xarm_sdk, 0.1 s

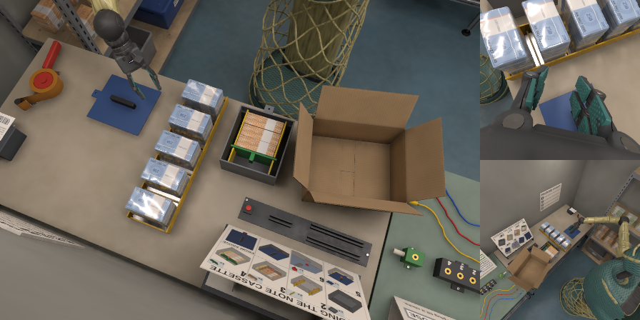R 768 -265 172, 16 46 -87, 89 -44 -6, 50. Base. Camera 1131 346 1207, -28 -19 -94, -53 85 -2
arm.set_servo_cartesian([768.2, -265.5, 172.0, -175.8, -28.8, 61.7])
arm.set_gripper_position(381)
base.move(0.0, 0.0, 0.0)

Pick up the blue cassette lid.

arm.set_servo_cartesian([781.8, -308.4, 160.7, -177.0, -30.3, 71.9])
base.move(-0.2, 0.0, 0.0)
